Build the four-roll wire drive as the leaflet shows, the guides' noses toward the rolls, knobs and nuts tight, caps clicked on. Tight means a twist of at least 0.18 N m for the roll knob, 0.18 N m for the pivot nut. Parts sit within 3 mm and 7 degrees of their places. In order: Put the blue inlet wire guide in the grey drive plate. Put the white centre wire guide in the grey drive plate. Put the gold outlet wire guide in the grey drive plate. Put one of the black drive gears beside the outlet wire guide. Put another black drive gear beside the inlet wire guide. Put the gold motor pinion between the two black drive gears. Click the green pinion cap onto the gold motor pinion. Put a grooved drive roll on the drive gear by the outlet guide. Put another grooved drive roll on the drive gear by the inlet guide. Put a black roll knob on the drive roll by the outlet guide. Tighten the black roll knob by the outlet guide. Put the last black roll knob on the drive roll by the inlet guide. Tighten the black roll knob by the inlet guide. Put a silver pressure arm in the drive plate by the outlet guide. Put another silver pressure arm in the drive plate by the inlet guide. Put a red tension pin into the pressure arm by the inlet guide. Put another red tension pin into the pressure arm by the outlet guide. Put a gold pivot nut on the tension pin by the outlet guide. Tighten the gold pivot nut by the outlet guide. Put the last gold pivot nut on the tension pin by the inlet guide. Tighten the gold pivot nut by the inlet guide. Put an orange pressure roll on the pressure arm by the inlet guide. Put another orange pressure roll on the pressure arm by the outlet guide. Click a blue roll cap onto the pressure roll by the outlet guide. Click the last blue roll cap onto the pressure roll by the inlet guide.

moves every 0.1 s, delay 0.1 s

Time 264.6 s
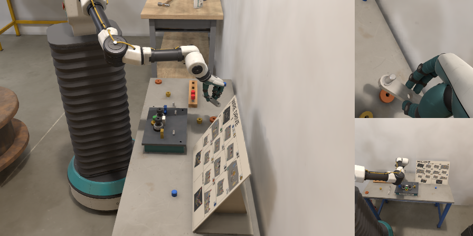C535 R536691566500600500585500553017t515530624i524562625m506562625r490542556l478542551e436631556

R496497499 B468485499
B464483499
B460482499
B458481499
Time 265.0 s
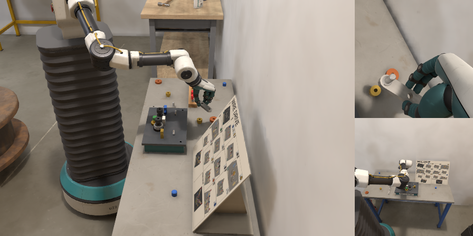C535 R524691553500600500585500553017t515530624i524562625m506562625r490542556l478542551e425630545

B457480498
B458481498
B460482499
B464483499
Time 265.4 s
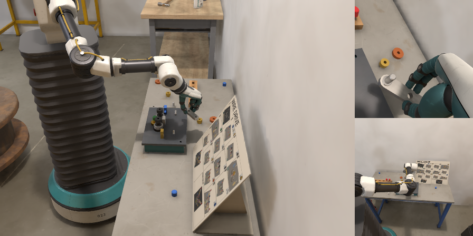C535 R509691539500600500585500553017t515530624i524562625m506562625r490542556l478542551e410631531

B468485499
B472488499
B479491499
B486493500
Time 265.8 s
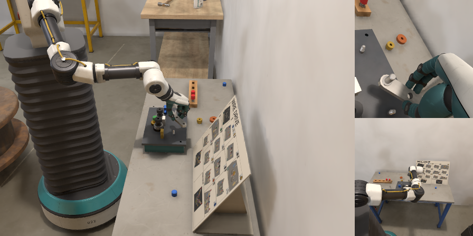C535 R497690527500600500585500552017t515530624i524562625m506562625r490542556l478542551e398631520

B494497500
hold
hold
hold
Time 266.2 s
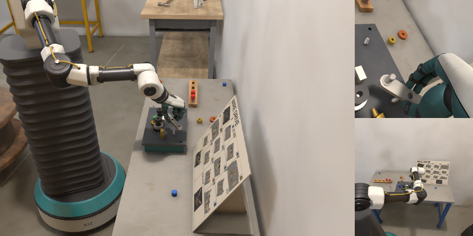C535 R493690524500600500585500552017t515530624i524562625m506562625r490542556l478542551e395631518

hold
hold
hold
hold
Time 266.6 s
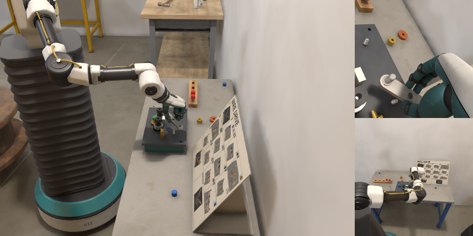C535 R494691525500600500585500552017t515530624i524562625m506562625r490542556l478542551e395631517

hold
R500506501
R500513500
R499517501500499500500
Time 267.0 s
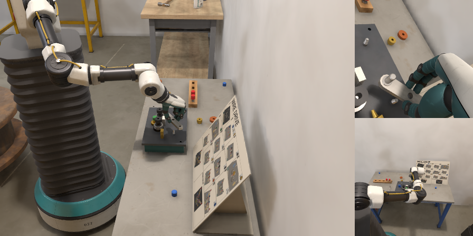C535 R494691525500600500585500552017t515530624i524562625m506562625r490542556l478542551e395631518

R499515501
R499509501
hold
hold
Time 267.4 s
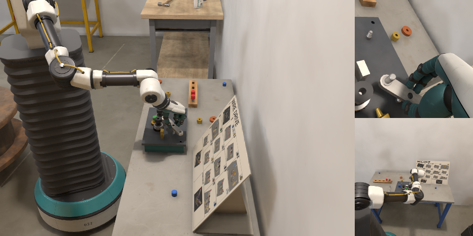C535 R494698525500600500585500553017t515530624i524562625m506562625r490542556l478542551e397636522

hold
Rt500512497r500501500
hold
R499500501
R499503501
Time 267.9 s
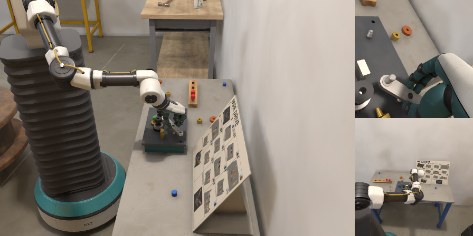C535 R494698525500600500585500553018t515530624i524562625m506562625r490543556l478542550e396636522

R500504501
R500504501
R500504502
R499504501500501500500
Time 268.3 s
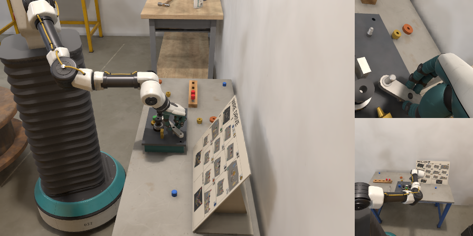C535 R494700525500600500585500553018t515530624i524562625m506562625r490543556l478542550e397637523

R499504501
R498504501
R499504501
R499504501
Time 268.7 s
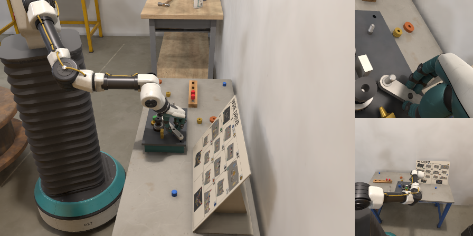C535 R494703525500600500585500552018t515530624i524562625m506562625r490543556l478542550e397639524

R499504501
R499504501
R499504501
R499504501
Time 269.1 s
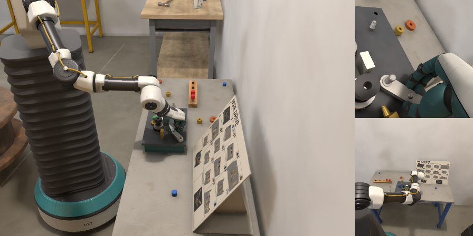C535 R494705525500600500585500552018t515530624i524562625m506562625r490543556l478542550e398640526

R499505501
R499506501500501500500
R499507501
R498505501
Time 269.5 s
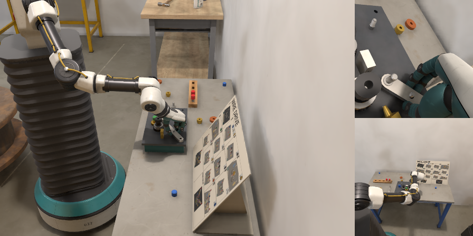C535 R495707525500600500586500552017t514530624i524562625m506562625r490543556l478542550e399641527

hold
R499498501
hold
hold
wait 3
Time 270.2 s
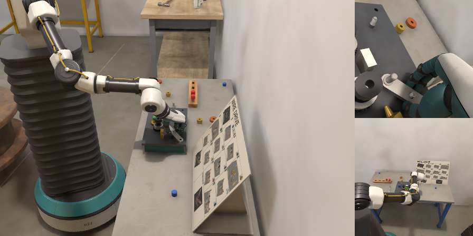C535 R495708525500600500586500552018t515530624i524562625m506562625r490543556l478542550e399641527

R499499501
R499501501
R499504501
R499505501
R500498501
R499498501
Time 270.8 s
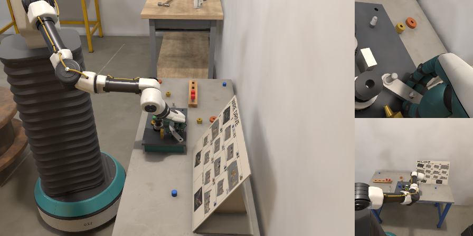C535 R495708525500600500586500552017t515530624i524562625m506562625r490543556l478542550e399642528

hold
hold
hold
hold
R499499501
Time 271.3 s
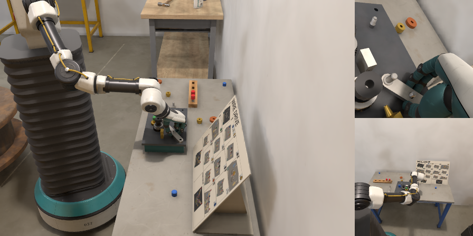C535 R495708525500600500586500552017t515530624i524562625m506562625r490543556l478542550e399641527

R499501501
R499503501
R499505502
hold
R499499501
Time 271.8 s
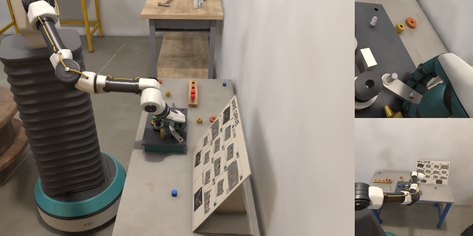C535 R495708525500600500586500552017t515530624i524562625m506562625r490543556l478542550e399642528

hold
Rt502511497
hold
hold
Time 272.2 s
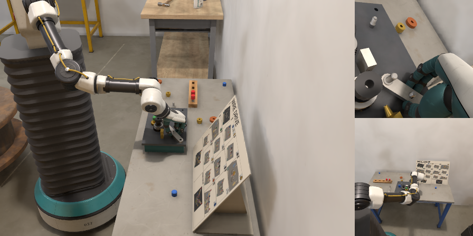C535 R495708525500600500586500552018t515530624i524562625m506563625r490543556l478542550e399642527

hold
R499497501
R498495501
R499493501500499500500
R499491501
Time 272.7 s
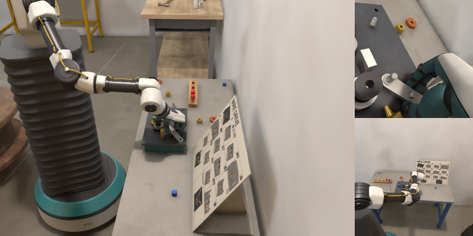C535 R494707525500600500586500552018t515530624i524562625m506563625r490543556l478542550e398641527

R499491501500499500500
R498491501500499500500
R499492501
R499491501500499500500
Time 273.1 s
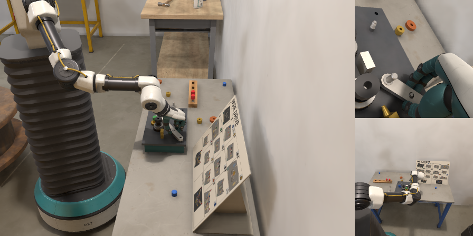C535 R494705525500600500585500553018t515530624i524562625m506562625r490543556l478542550e398640526

R499491501500499500500
R499492501500499500500
R500496502500499500500
R500501502
